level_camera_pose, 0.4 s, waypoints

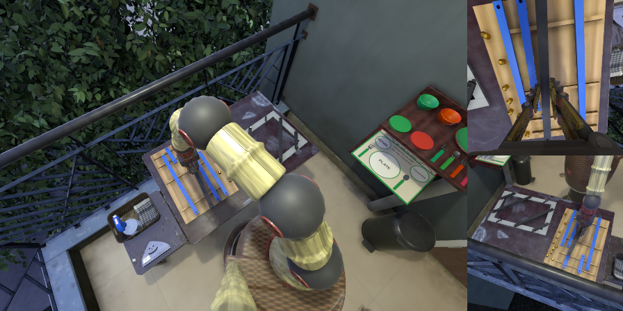R -206 969 381, -1 100 0, -89 -1 -46, 20. Base. Camera 1681, 0 90 43, 100 0 0
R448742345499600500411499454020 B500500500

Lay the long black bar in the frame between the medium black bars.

R481742363500600500404500471013
